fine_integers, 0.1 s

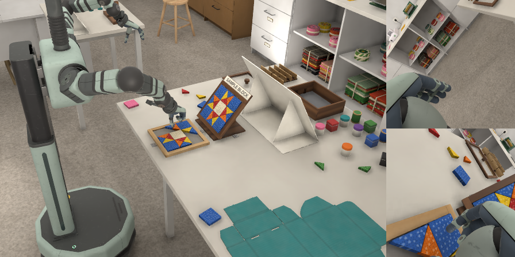R 471 -214 893, 0 2 -100, 87 48 0, 24, tips 12 15 104, 13 67 105, 5 37 62, -8 34 55. L 441 399 1051, -1 1 -100, -99 -17 1, 81, tips 13 10 103, 18 -89 104, 3 -89 105, -11 -90 102. Base. Camera 3 -1663 1929, 29 77 -57, 94 -35 0
47096,-21407,89348,-15890,-26964,-175,2380,1240,1541,10450,1280,6710,10527,530,3653,6174,-839,3382,5509,44117,39899,105058,24007,-20224,-187,8060,1262,1028,10332,1775,-8898,10427,335,-8948,10526,-1056,-9013,10209,0,0,0

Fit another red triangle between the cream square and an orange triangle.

48374,-18590,91163,-15428,-27300,-46,2230,1257,1552,10451,1281,6382,10527,531,3652,6211,-837,3386,5532,44008,39853,105116,24000,-20218,-166,8060,1260,1028,10332,1775,-8898,10428,335,-8947,10526,-1057,-9014,10208,-1,-1,-1
